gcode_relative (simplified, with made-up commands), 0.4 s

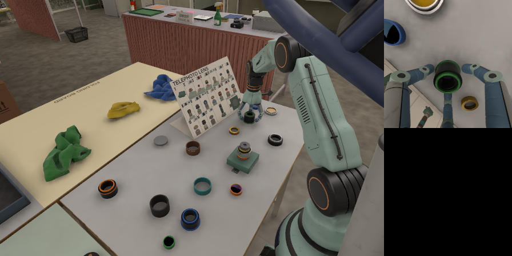R 393 -408 28, 0 0 -100, -35 94 0, 62, tips 0 -39 146, 34 19 147, -34 19 146. Base. Camera 38 500 701, 49 -62 -62, -80 -60 -4

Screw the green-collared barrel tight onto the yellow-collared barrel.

G91 G1 X0.1 Y-0.1 Z-1.5 A0.0 B0.0 C0.0 S52.8
M100 (thumb) 0.0 3.7 0.1
M100 (index) -3.6 -2.2 0.0
M100 (middle) 3.9 -2.1 -0.1
